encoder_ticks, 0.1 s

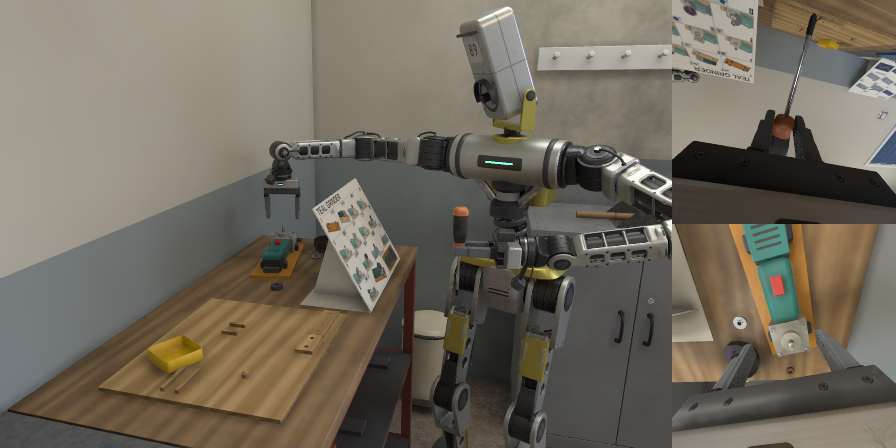R joints 99 105 -97 78 -93 91 -62, 238 -667 144, 0 -1 -100, 57 -82 0, 84. L joints 60 63 -90 128 -85 -15 149, 409 46 215, 50 -87 0, 87 50 0, 26. Torso joints 467. Base. Camera 1433 539 584, -74 -61 -27, -63 77 -1
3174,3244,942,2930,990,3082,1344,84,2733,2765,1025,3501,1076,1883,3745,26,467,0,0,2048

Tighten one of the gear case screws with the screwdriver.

3174,3204,994,3003,992,3138,1459,84,2733,2765,1025,3502,1077,1882,3744,0,467,0,0,2048
